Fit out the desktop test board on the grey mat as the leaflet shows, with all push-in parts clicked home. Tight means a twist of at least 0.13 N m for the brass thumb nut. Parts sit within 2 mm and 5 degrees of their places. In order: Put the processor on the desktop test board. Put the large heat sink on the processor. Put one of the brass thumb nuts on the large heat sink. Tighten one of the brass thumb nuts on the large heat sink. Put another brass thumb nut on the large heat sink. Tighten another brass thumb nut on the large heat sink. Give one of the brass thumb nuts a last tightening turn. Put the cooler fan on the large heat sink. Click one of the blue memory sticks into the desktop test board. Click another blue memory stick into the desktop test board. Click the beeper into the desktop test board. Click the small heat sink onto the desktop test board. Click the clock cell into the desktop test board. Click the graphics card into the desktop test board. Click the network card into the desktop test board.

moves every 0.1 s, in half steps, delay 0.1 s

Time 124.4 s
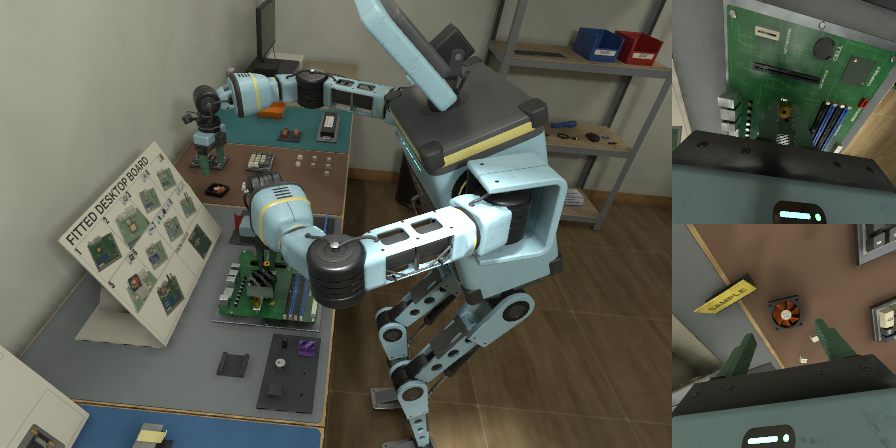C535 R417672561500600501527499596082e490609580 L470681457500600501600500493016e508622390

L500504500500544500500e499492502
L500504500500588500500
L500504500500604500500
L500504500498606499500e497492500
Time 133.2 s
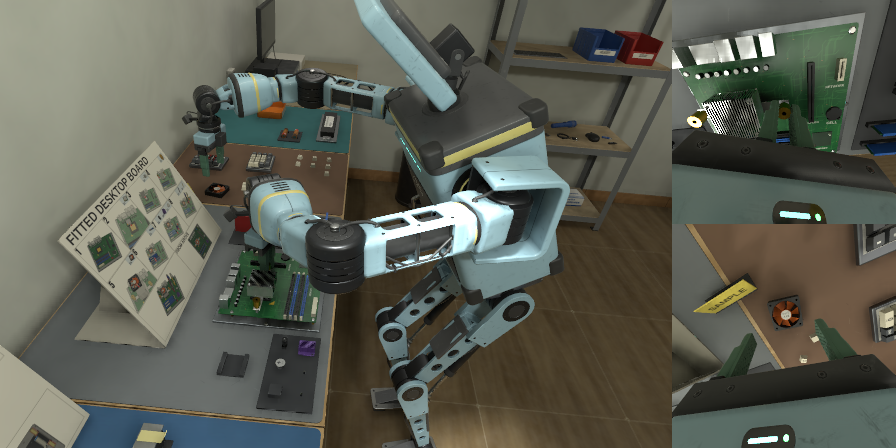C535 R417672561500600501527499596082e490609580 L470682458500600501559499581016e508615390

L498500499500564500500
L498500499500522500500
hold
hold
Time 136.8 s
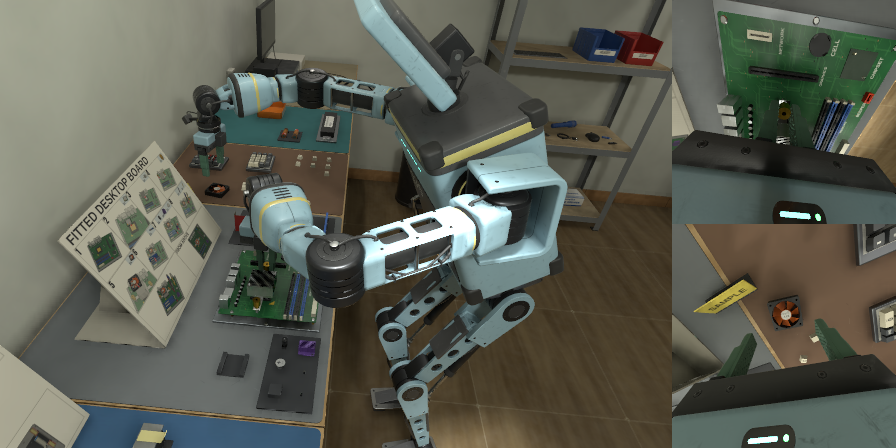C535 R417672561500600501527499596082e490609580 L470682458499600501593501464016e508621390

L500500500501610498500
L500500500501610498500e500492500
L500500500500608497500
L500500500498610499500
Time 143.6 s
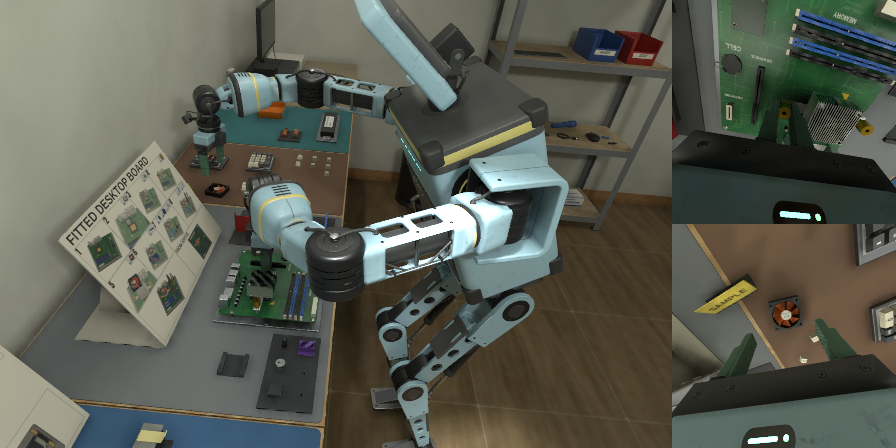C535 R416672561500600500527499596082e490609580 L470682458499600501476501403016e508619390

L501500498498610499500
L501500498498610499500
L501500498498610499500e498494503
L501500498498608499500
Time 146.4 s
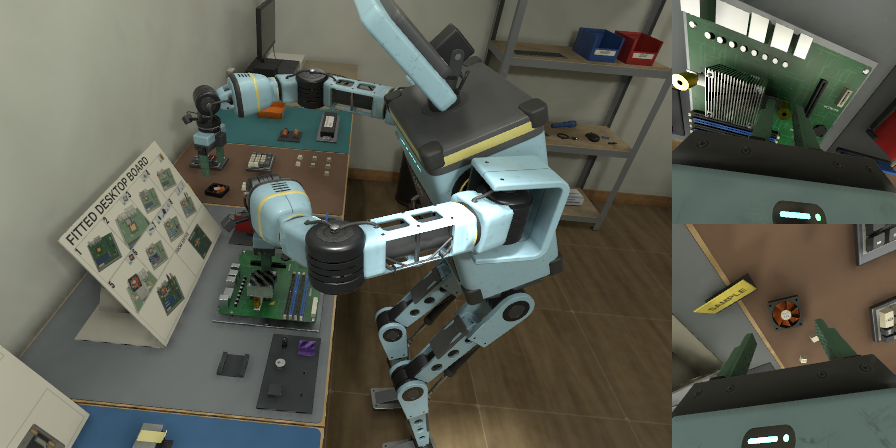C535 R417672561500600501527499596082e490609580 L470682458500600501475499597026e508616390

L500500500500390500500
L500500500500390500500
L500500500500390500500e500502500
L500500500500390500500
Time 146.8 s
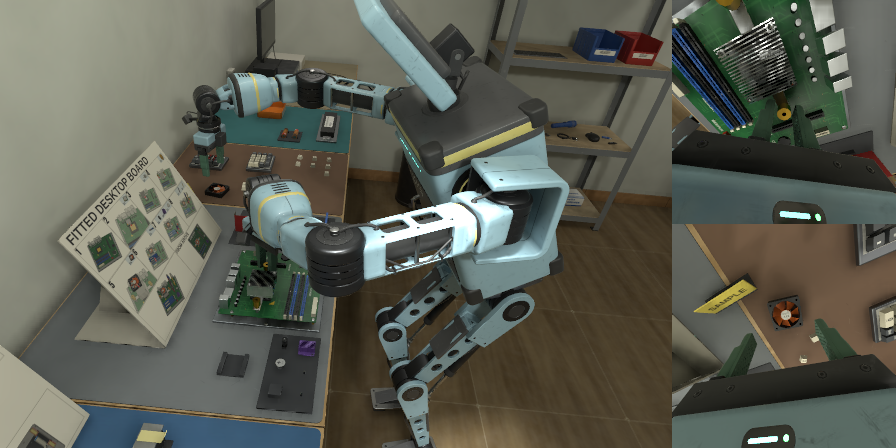C535 R417672561500600501527499596082e490609580 L470682457500600501412499547026e508616390

L500500500500390500500
L500500500500392500500e500504500
L500500500500390500500
L500500500500390500500
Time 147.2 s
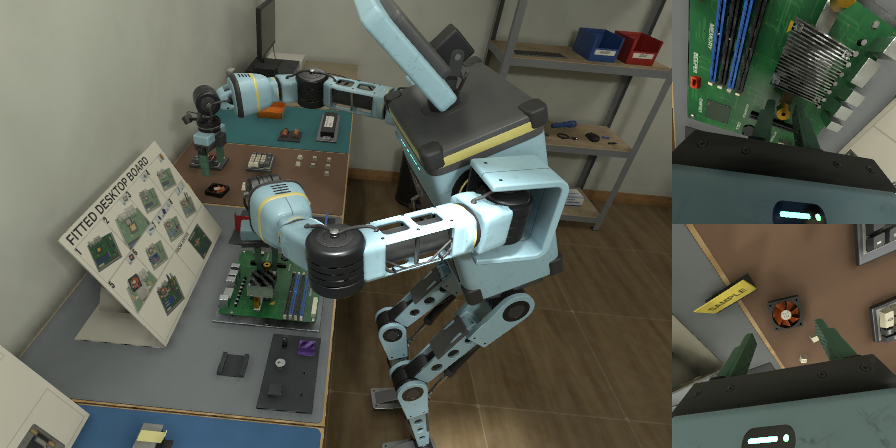C535 R417672561500600501527499596082e490609580 L470682458500600501409500458026e508617390

L500500500500390500500e500502500
L500500500500390500500
L500500500500390500500
L500500500500390500500
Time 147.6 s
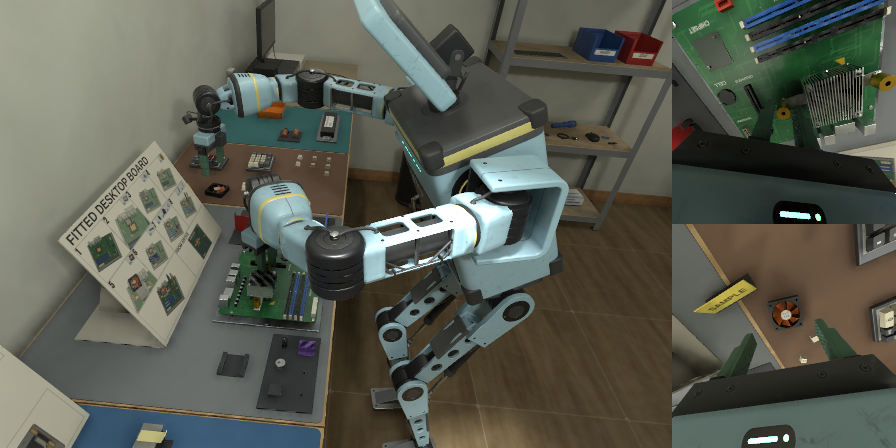C535 R417672561500600501527499596082e490609580 L470682458500600501460501408026e508619390

L500500500500390500500e501502498
L500500500500390500500
L500500500499390502500
L500502500500392500500e500508503
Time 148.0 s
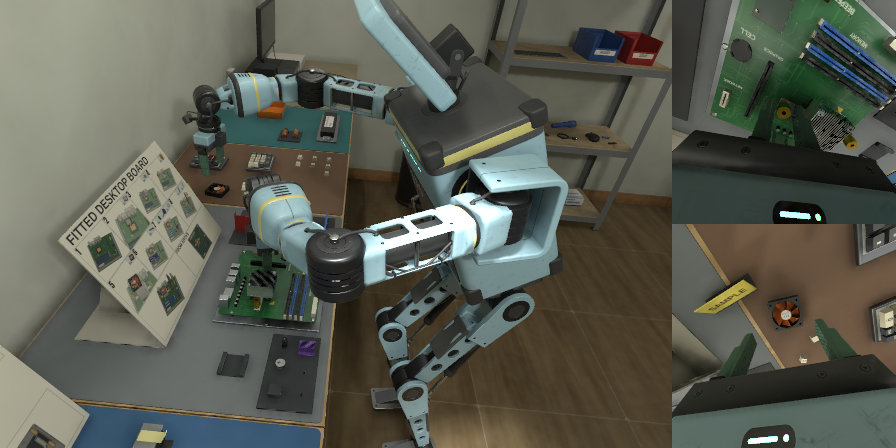C535 R417672561500600501527499596082e490609580 L470682457500600501541501409026e508620390

L500500500500390500500
L500500500500390500500
L502502501500392500500e500504500
L500498500499390502500
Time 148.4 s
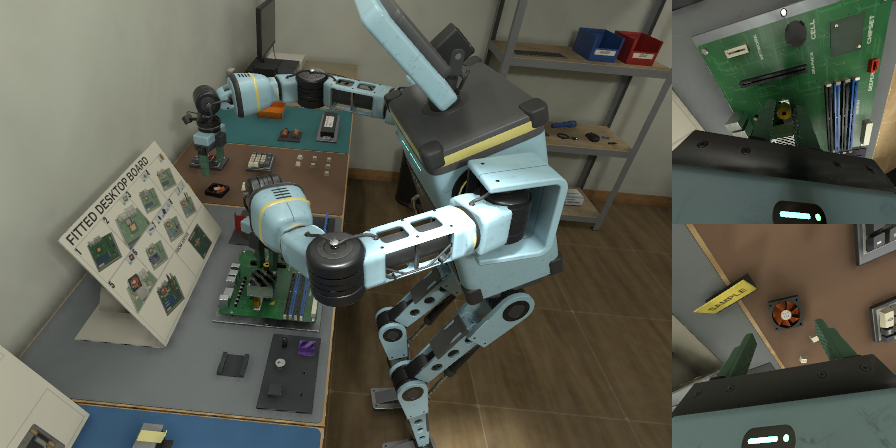C535 R417672561500600501527499596082e490609580 L470682458500600501595500468026e508622390

L500498500499406502475
L500500500500482500500
L500502500501564498500e501492496
L500500500500602500500
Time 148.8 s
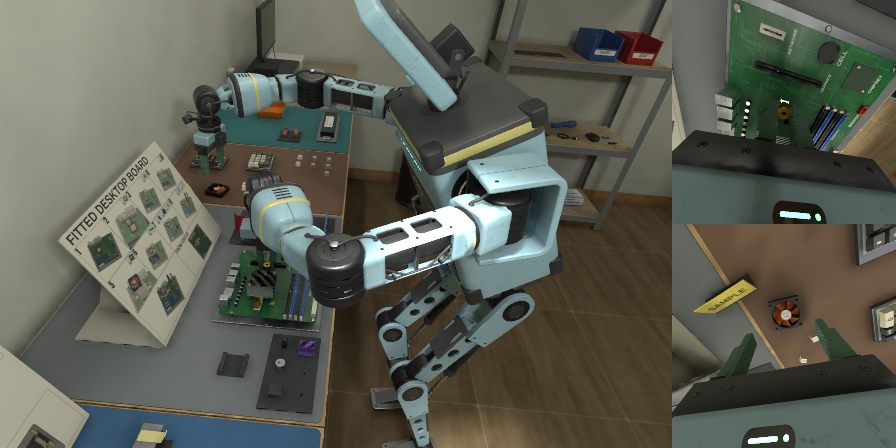C535 R417672561500600501527499596082e490609580 L470682458500600501599500484016e508622390

L500500500500610500500
L500500500501610498500
L500500500501610498500e499492502
L500500500500610500500
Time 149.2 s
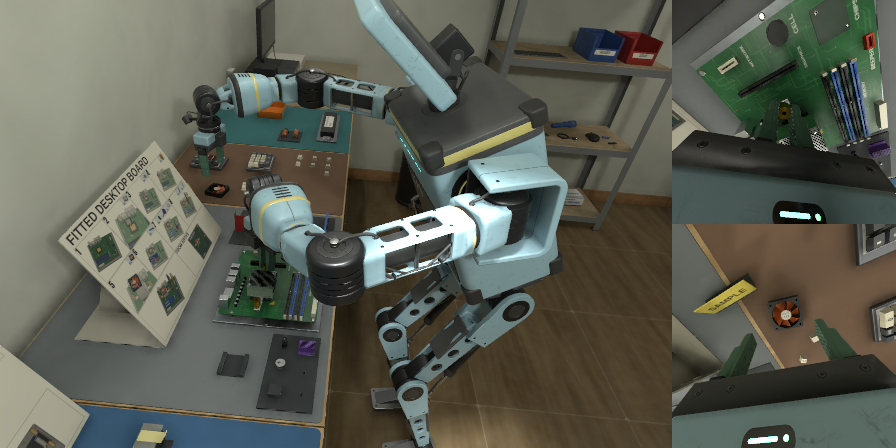C535 R417672561500600501527499596082e490609580 L470682458500600501555501417016e508620390

L500500500498610499500e499488502
L501500498498612499500
L501500498498612499500
L501500498498610499500e498490499
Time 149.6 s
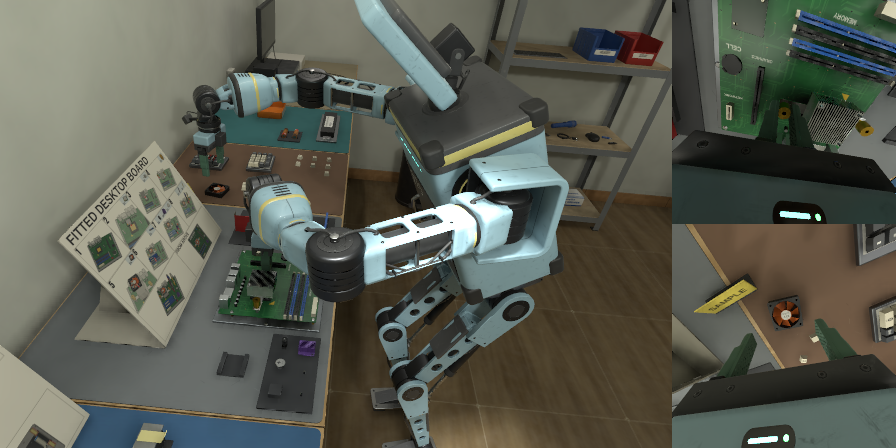C535 R416672561500600500527499596082e490609580 L470682458500600501476501403016e508619390

L501500498498610499500
L501500498498612499500
L501500498498610499500e499492502
L501500498500612500500
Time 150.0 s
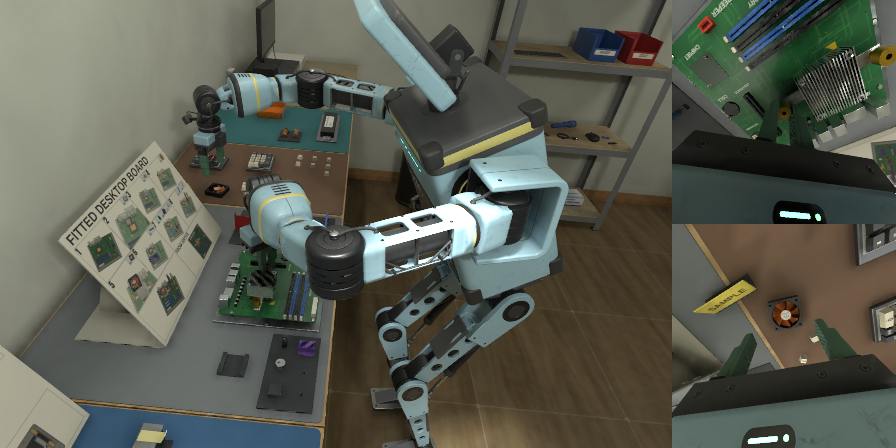C535 R416672561500600501527499596082e490609580 L470682458500600501413500451016e508618390

L500500497500612500500
L500500497498610499500e499492502
L500500497498612499500
L500500497500612500500
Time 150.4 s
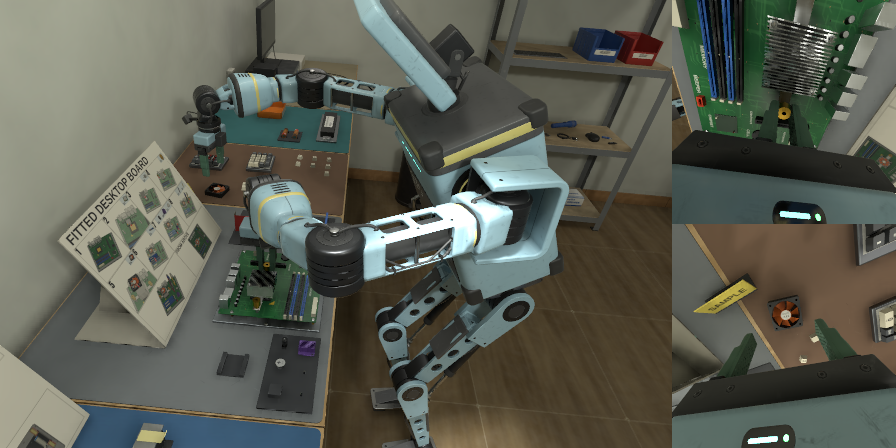C535 R417672561500600500527499596082e490609580 L470682457500600501405500531017e508616390

L500500500500606500500e499494502
L502502501500568500500
L502500501500526500500
hold
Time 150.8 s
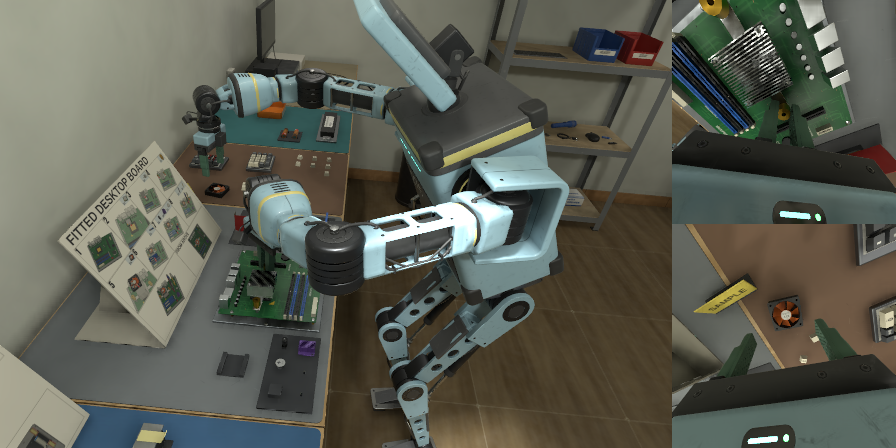C535 R417672561500600501527499596082e490609580 L470682458499600501432499573016e508616390

hold
L502502501498544499500
L502502501498590499500
L500502500500610500500e500494500
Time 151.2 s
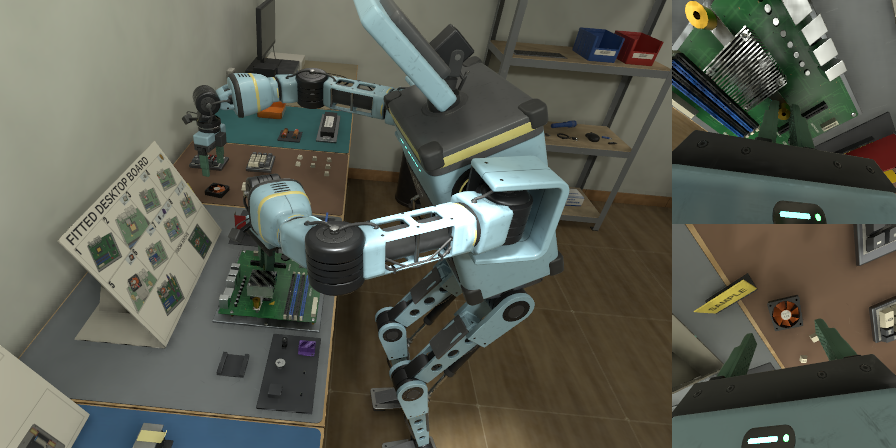C535 R417672561500600501527499596082e490609580 L470682458500600501457499590017e507616391

L501500498501612498500
L501500498498610499500
L498500499498602499500e500496500
L498500499500566500500
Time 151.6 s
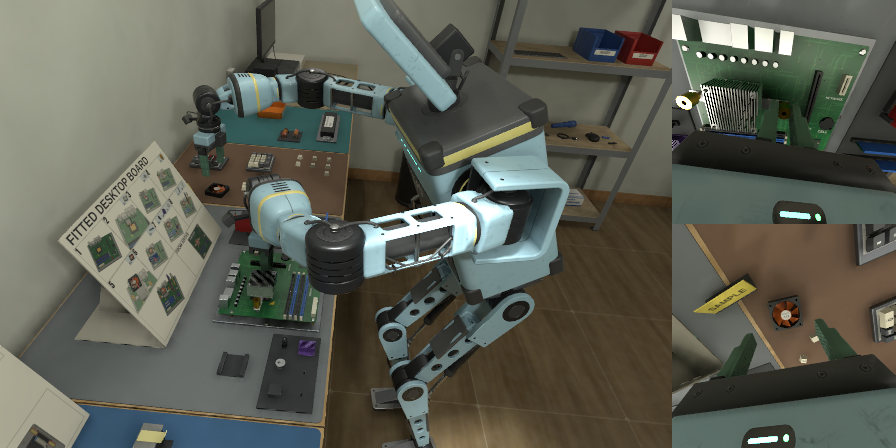C535 R417672561500600501527499596082e490609580 L470682458500600501534499594017e507615391

L500500500500528500500
hold
hold
L501500498500526500500
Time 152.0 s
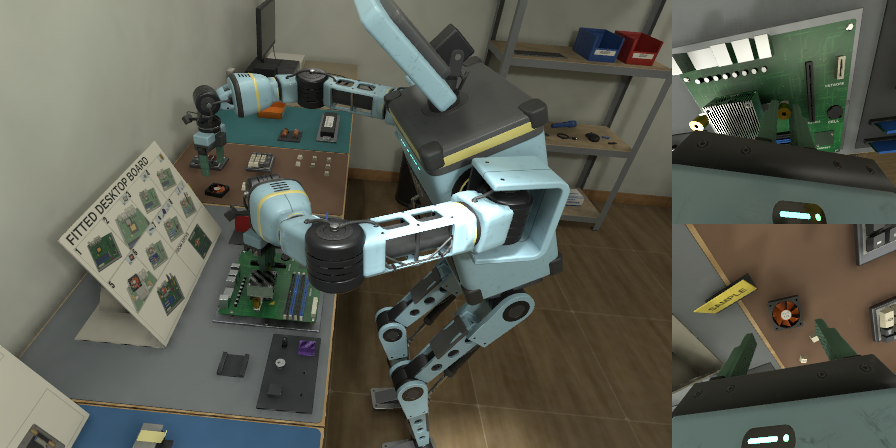C535 R417672561500600501527499596082e490609580 L470682458500600501545499589017e507615391

L501500498500552500500
L498500499500560500500
L498500499500556500500e499494502
L498500499500534500500
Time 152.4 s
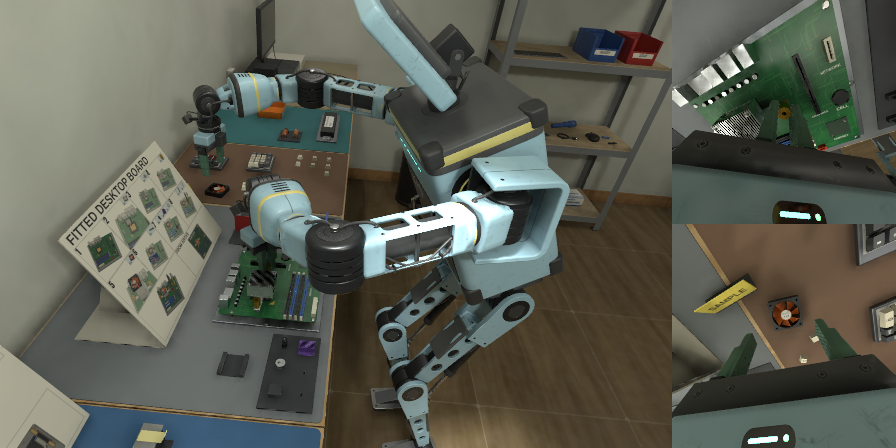C535 R417672561500600501527499596082e490609580 L470682458500600501576499565016e507615391

hold
L500500500499504502500
hold
hold
L498500499500458500510
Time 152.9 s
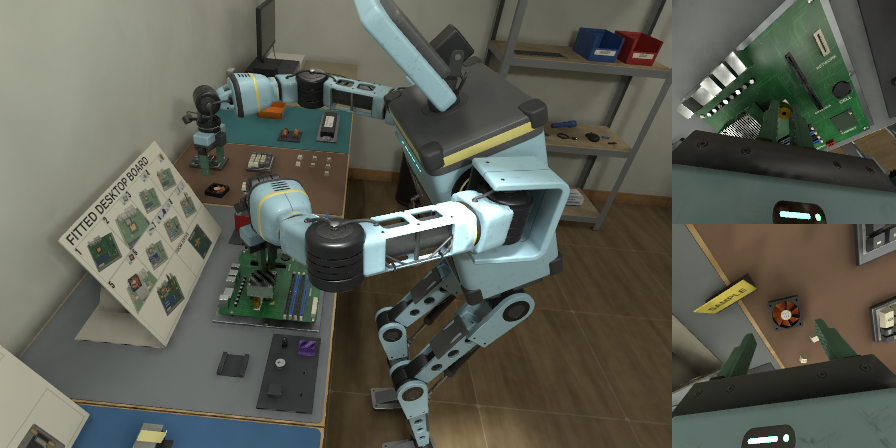C535 R416672561500600501527499596082e490609580 L470682458500600501579499561016e507614391

L498500499500412500500
L498500499499394502500e500500500
L500502500499392502500
L502500501500392500500
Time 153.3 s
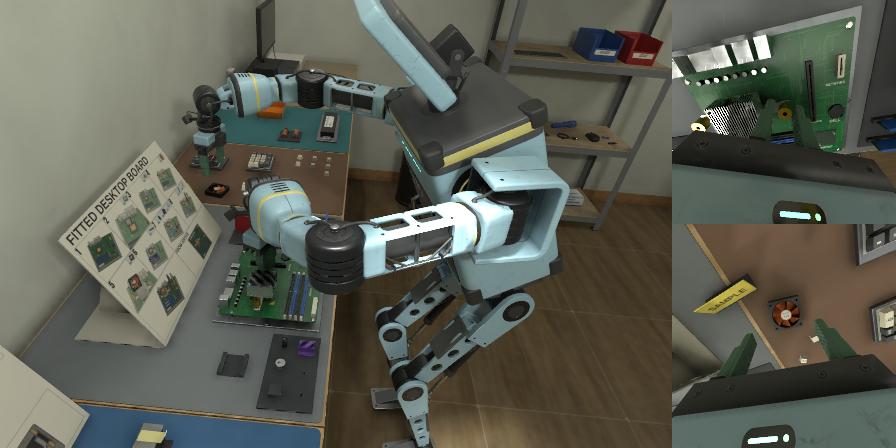C535 R416672561500600501527499596082e490609580 L470682457500600501528499596026e507615391

L502500501500392500500e501502498
L500500500500392500500
L500500500500392500500
L500500500500392500500e500500500
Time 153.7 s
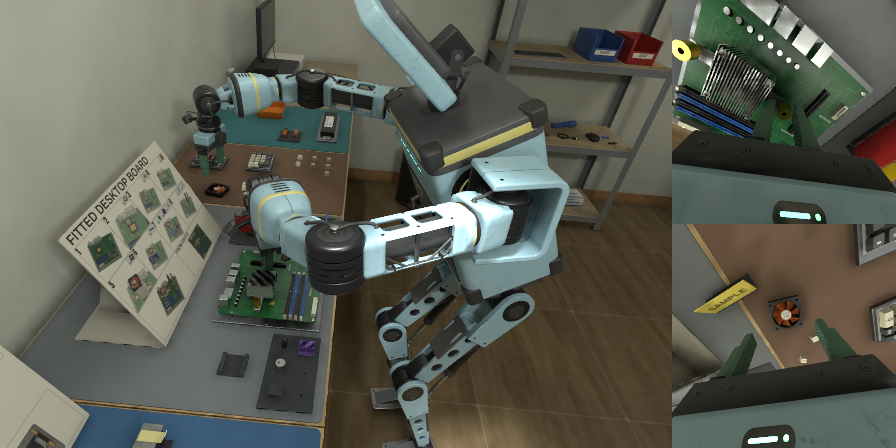C535 R417672561500600501527499596082e490609580 L470682458500600501449499586026e508616390

L500500500499392502500
L500500500499392502500
L500500500500406500475
L500500500500472500500e500498500
